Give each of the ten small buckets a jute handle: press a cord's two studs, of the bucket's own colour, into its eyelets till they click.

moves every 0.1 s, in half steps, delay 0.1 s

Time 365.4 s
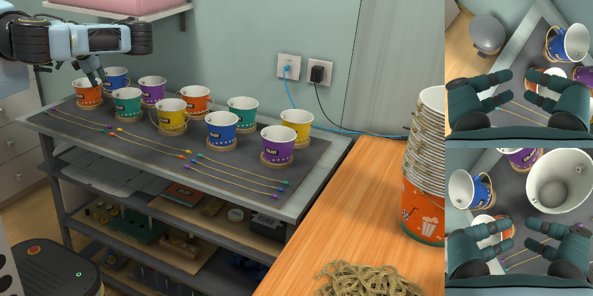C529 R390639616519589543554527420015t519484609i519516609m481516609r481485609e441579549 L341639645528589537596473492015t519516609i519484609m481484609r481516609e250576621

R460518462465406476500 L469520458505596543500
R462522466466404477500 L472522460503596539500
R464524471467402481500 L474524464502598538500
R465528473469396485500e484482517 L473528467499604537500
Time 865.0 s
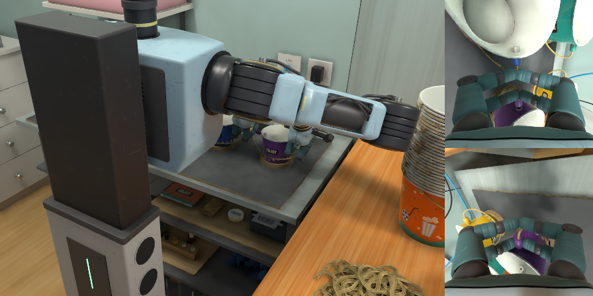C529 R562657531516586548451549428000t519494608i519507608m481512609r481488609e582590436 L523655554519584551549447569000t519503610i519492612m481493610r481507610e440600547

Li500508494
L499498498
L501498497t500497498i500507496m500503498r500497498
L504498495
L504498495
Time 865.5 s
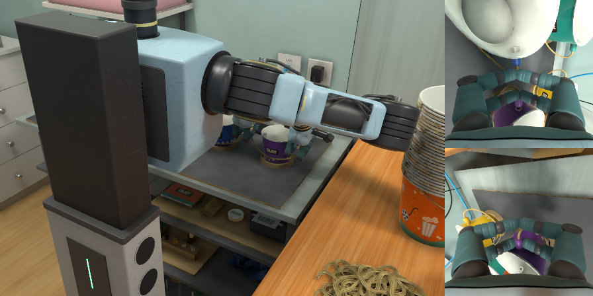C529 R562657531516586548451549428000t519494608i519507608m481512609r481488609e582590436 L524655554519584551549447569000t519503610i519492612m481493609r481507610e440600546

L504498495i500507495
hold
Lt500496497r500496497
L501500497i500508494m500504497
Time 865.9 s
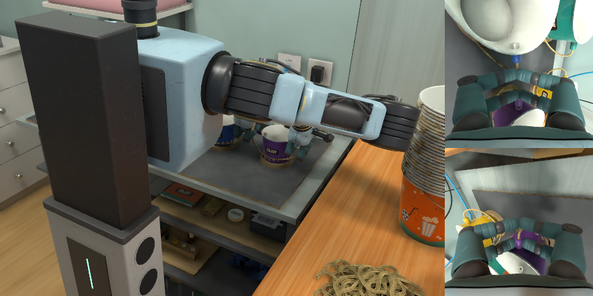C529 R562657531516586548451549428000t519494608i519507608m481512609r481488609e582590436 L525655554519584551549447569000t519503610i519492612m481493609r481507610e441600546

Lr500495497
Lt500495497m500505497
hold
hold
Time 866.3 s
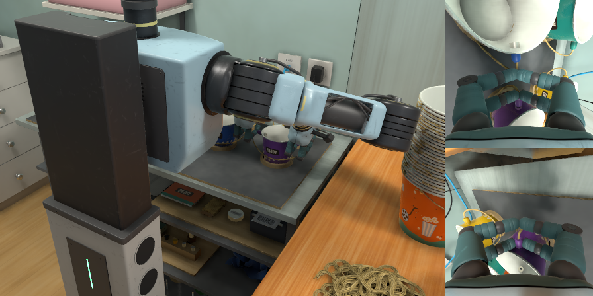C529 R562657531516586548451549428000t519494608i519507608m481512609r481488609e582590436 L525655554519584551549447569000t519503610i519492612m481493609r481507610e441600546

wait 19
L499498498500502500500
L501498497t500494495i500512491m500508494r500492494
R496498500 Lt500491492i500516487m500512490r500488490
L503498496t500490491i500518484m500514488r500486488
